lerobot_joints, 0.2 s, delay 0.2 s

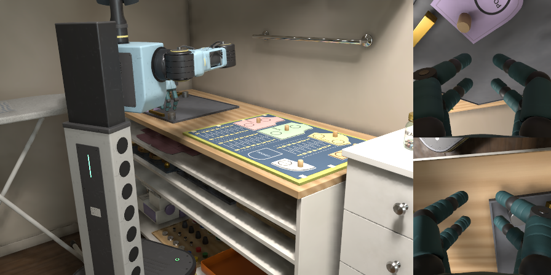R joints 91 11 -93 100 90 -87 29, 383 44 87, 0 0 -100, 50 86 0, 32, tips 19 -24 131, 19 24 131, -19 24 131, -19 -24 131. L joints 70 48 -65 71 90 -77 -132, 608 266 81, 20 -36 -91, 88 48 0, 25, tips 19 20 131, 19 -21 131, -19 -20 131, -19 20 131. Torso joints 596. Base. Camera -1074 -980 506, 83 47 -31, 49 -87 -4
{"right_j1.pos": 90.7, "right_j2.pos": 11.3, "right_j3.pos": -93.2, "right_j4.pos": 100.3, "right_j5.pos": 90.0, "right_j6.pos": -86.6, "right_j7.pos": 29.1, "right_grip.pos": 29, "right_thumb_x.pos": 18.6, "right_thumb_y.pos": -24.4, "right_thumb_z.pos": 131.4, "right_index_x.pos": 18.6, "right_index_y.pos": 24.0, "right_index_z.pos": 131.1, "right_middle_x.pos": -18.6, "right_middle_y.pos": 24.0, "right_middle_z.pos": 131.1, "right_ring_x.pos": -18.6, "right_ring_y.pos": -23.9, "right_ring_z.pos": 130.6, "left_j1.pos": 70.3, "left_j2.pos": 47.6, "left_j3.pos": -65.2, "left_j4.pos": 71.4, "left_j5.pos": 90.3, "left_j6.pos": -76.7, "left_j7.pos": -132.2, "left_grip.pos": 22, "left_thumb_x.pos": 18.5, "left_thumb_y.pos": 20.3, "left_thumb_z.pos": 130.9, "left_index_x.pos": 18.6, "left_index_y.pos": -20.7, "left_index_z.pos": 131.3, "left_middle_x.pos": -18.6, "left_middle_y.pos": -20.4, "left_middle_z.pos": 131.0, "left_ring_x.pos": -18.6, "left_ring_y.pos": 20.2, "left_ring_z.pos": 130.9, "t1.pos": 595.7, "forward.pos": 0.0, "left.pos": 0.0, "turn_left.pos": 0.0}

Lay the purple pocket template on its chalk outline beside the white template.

{"right_j1.pos": 90.7, "right_j2.pos": 11.6, "right_j3.pos": -93.2, "right_j4.pos": 100.5, "right_j5.pos": 89.9, "right_j6.pos": -86.5, "right_j7.pos": 29.0, "right_grip.pos": 29, "right_thumb_x.pos": 18.6, "right_thumb_y.pos": -24.3, "right_thumb_z.pos": 131.4, "right_index_x.pos": 18.6, "right_index_y.pos": 24.2, "right_index_z.pos": 130.7, "right_middle_x.pos": -18.6, "right_middle_y.pos": 24.2, "right_middle_z.pos": 130.7, "right_ring_x.pos": -18.6, "right_ring_y.pos": -24.2, "right_ring_z.pos": 130.7, "left_j1.pos": 70.4, "left_j2.pos": 47.5, "left_j3.pos": -65.2, "left_j4.pos": 71.3, "left_j5.pos": 90.1, "left_j6.pos": -76.8, "left_j7.pos": -132.0, "left_grip.pos": 23, "left_thumb_x.pos": 18.5, "left_thumb_y.pos": 20.7, "left_thumb_z.pos": 131.6, "left_index_x.pos": 18.6, "left_index_y.pos": -20.9, "left_index_z.pos": 131.4, "left_middle_x.pos": -18.6, "left_middle_y.pos": -20.2, "left_middle_z.pos": 131.2, "left_ring_x.pos": -18.6, "left_ring_y.pos": 20.1, "left_ring_z.pos": 130.8, "t1.pos": 595.7, "forward.pos": 4.7, "left.pos": 11.9, "turn_left.pos": 2.5}
